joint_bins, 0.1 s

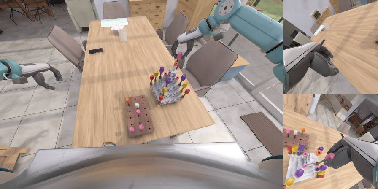R joints 87 45 -74 76 105 -71 -36, 555 -219 354, -4 1 -100, 43 90 -1, 20, tips 16 28 125, 20 64 125, 4 63 125. L joints 52 93 -52 123 71 -53 32, 419 401 319, 0 0 -100, -99 10 0, 41, tips 15 -19 124, 21 -75 126, 4 -75 125. Torso joints 388. Base. Head -2 57. Camera 113 -2 670, 54 -2 -84, -4 -100 0

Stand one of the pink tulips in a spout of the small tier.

124 128 128 128 127 131 127 16 128 128 128 128 128 128 128 128 128 128 128 128 128 128 128 128 111 128 128 128 128 128 128 128 128 128 128 128 128 128 128 128
